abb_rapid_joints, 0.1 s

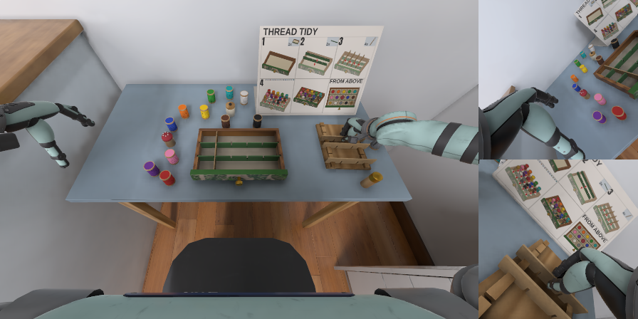R joints 58 84 -75 105 52 -42 78, 526 -381 34, 7 0 -100, 100 -4 7, 0, tips 13 32 105, 18 44 106, 3 45 106. L joints -25 95 54 143 109 -89 80, 338 322 258, 0 0 -100, -100 0 0, 81, tips 13 10 103, 18 -89 104, 3 -89 105. Torso joints 242. Base. Head 0 52. Camera 131 0 532, 52 0 -86, 0 -100 0
T_ROB_R: MoveAbsJ [57.6,83.9,-74.9,104.5,52.1,-42.0,78.1], vmax, fine, tool0;
T_ROB_R: g_MoveTo 0.0;
T_ROB_R: Set_thumb [13.0,32.1,105.5];
T_ROB_R: Set_index [17.6,44.4,106.1];
T_ROB_R: Set_middle [2.9,44.7,106.3];
T_ROB_L: MoveAbsJ [-25.1,95.1,53.9,143.0,109.3,-89.0,79.8], vmax, fine, tool0;
T_ROB_L: g_MoveTo 80.6;
T_ROB_L: Set_thumb [12.7,10.3,103.3];
T_ROB_L: Set_index [17.8,-89.0,104.3];
T_ROB_L: Set_middle [3.4,-89.5,105.3];
Set_torso [242.1];
Set_base [0.0,0.0,0.0];
Set_head [-0.1,51.6];

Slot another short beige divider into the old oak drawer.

T_ROB_R: MoveAbsJ [57.7,84.0,-74.9,104.6,52.2,-42.1,78.1], vmax, fine, tool0;
T_ROB_R: Set_thumb [13.0,40.1,101.5];
T_ROB_R: Set_index [17.6,39.9,103.3];
T_ROB_R: Set_middle [3.9,43.9,104.3];
